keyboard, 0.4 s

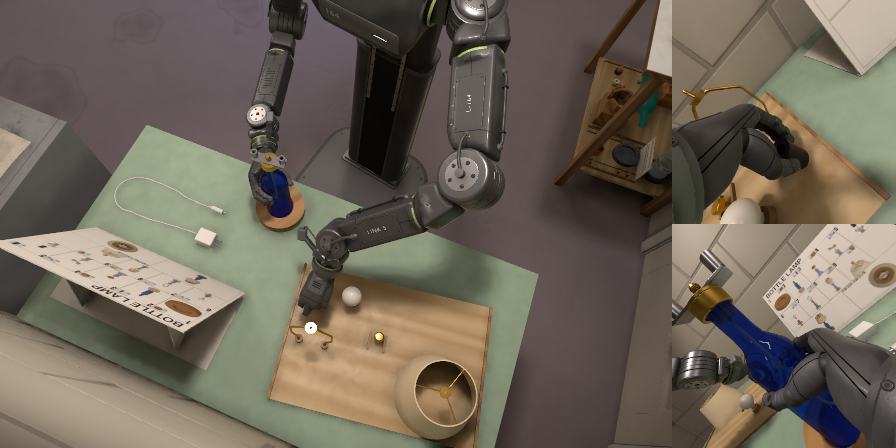R -113 994 502, 68 3 -74, -74 -1 -68, 47, tips 13 7 105, 18 67 105, 3 67 106, -10 68 103, -23 76 91. L -34 1079 269, -1 100 1, 43 0 90, 22, tips 12 -20 105, 21 -53 106, 5 -57 105, -8 -34 51, -18 -34 46. Base. Camera 1126, 2 92 39, 100 -2 0

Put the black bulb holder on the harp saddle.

R> x15 L> r13 x15 middle 0 1 -1 ring 0 -1 -2 little 0 0 -2
